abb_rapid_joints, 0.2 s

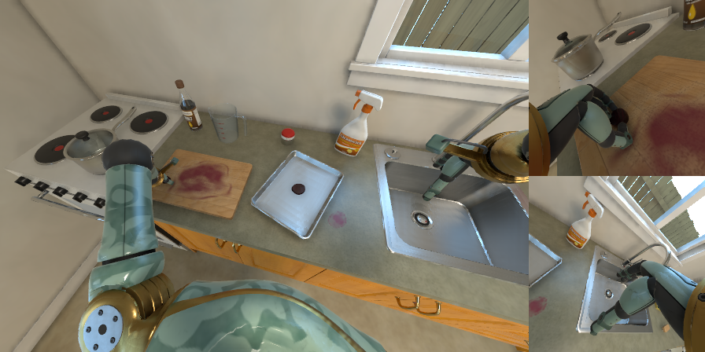R joints 154 52 55 105 94 87 -110, 408 -255 305, 1 0 -100, 89 -45 0, 81, tips 13 -10 103, 18 89 104, 3 90 105. L joints 113 27 -30 84 -13 10 66, 409 492 21, 28 -8 -96, -22 -98 2, 15, tips 14 -20 91, 14 -57 92, 5 -36 62. Torso joints 770. Camera 127 20 591, 57 15 -81, 26 -97 0
T_ROB_R: MoveAbsJ [153.7,52.2,55.3,105.3,93.5,87.0,-110.3], vmax, fine, tool0;
T_ROB_R: g_MoveTo 80.6;
T_ROB_R: Set_thumb [12.6,-10.3,103.3];
T_ROB_R: Set_index [17.8,89.0,104.3];
T_ROB_R: Set_middle [3.4,89.6,105.3];
T_ROB_L: MoveAbsJ [113.5,27.4,-30.2,84.4,-13.0,9.6,66.4], vmax, fine, tool0;
T_ROB_L: g_MoveTo 14.6;
T_ROB_L: Set_thumb [14.1,-19.5,90.9];
T_ROB_L: Set_index [14.3,-57.0,91.6];
T_ROB_L: Set_middle [5.3,-36.5,62.3];
Set_torso [769.6];

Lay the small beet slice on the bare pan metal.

T_ROB_L: MoveAbsJ [113.4,27.4,-30.2,84.3,-13.0,9.6,66.4], vmax, fine, tool0;
T_ROB_L: g_MoveTo 13.6;
T_ROB_L: Set_thumb [13.7,-19.3,90.2];
T_ROB_L: Set_index [14.1,-56.1,91.2];
T_ROB_L: Set_middle [5.3,-36.5,60.3];
